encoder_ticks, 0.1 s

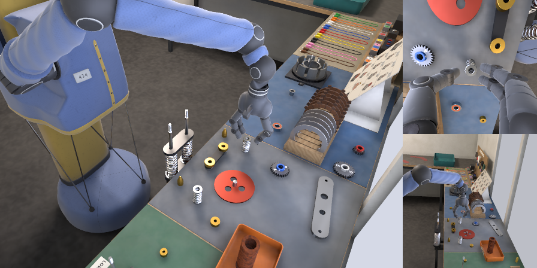R joints 129 2 -129 83 -59 43 -10, 834 79 77, 0 0 -100, -100 2 0, 42, tips 0 -33 176, 15 31 178, -15 31 178. Torso joints 458. Base. Camera 1088 -664 782, -38 63 -68, 84 54 3
3516,2075,585,2989,1379,2537,1933,42,0,-33,176,15,31,178,-15,31,178,458,0,0,2048

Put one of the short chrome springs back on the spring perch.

3499,2079,587,2998,1385,2515,1941,35,0,-29,176,15,27,177,-15,27,178,458,0,0,2048
